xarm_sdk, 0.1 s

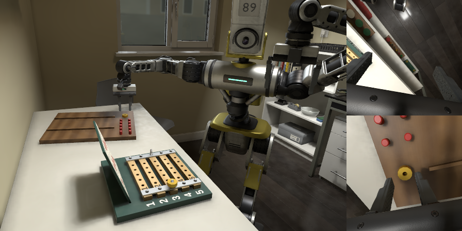R 144 -539 68, 0 0 -100, 61 -79 0, 39. L 317 192 321, 0 0 -100, 0 100 0, 110. Base. Camera 1116 202 486, -84 -41 -35, -45 89 4
right.set_servo_cartesian([144.2, -538.8, 68.5, -179.9, 0.1, 37.6])
right.set_gripper_position(298)
left.set_servo_cartesian([316.7, 191.5, 321.5, -179.9, 0.0, -179.9])
left.set_gripper_position(850)
base.move(0.0, 0.0, 0.0)

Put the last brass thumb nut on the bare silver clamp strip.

right.set_servo_cartesian([144.9, -539.6, 45.3, -179.8, 0.1, 37.5])
right.set_gripper_position(310)
left.set_servo_cartesian([316.8, 191.5, 321.4, -179.9, 0.0, -179.9])
